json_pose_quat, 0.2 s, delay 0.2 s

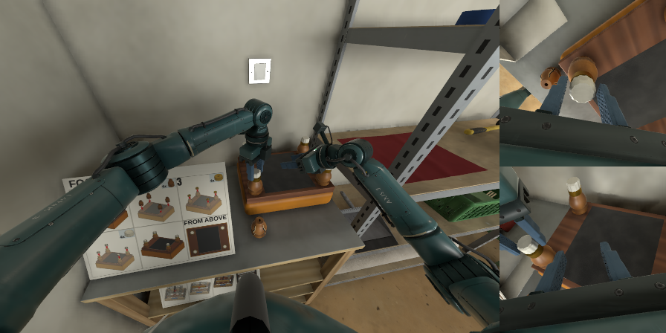R 577 -138 212, 59 57 -57, 70 -72 0, 52. L 547 -19 187, 0 1 -100, 81 -59 -1, 45. Base. Head 0 39. Camera 115 0 563, 78 0 -63, 0 -100 0
{"right": {"position": [0.577, -0.138, 0.212], "rotation": [0.174, -0.823, -0.332, -0.427], "gripper": 0.052}, "left": {"position": [0.547, -0.019, 0.187], "rotation": [0.004, -0.892, -0.452, -0.001], "gripper": 0.045}, "base": [0.000, 0.000, 0.000], "head": [0.001, 0.681]}

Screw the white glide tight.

{"left": {"rotation": [0.003, -0.602, -0.798, -0.002]}, "head": [0.003, 0.680]}
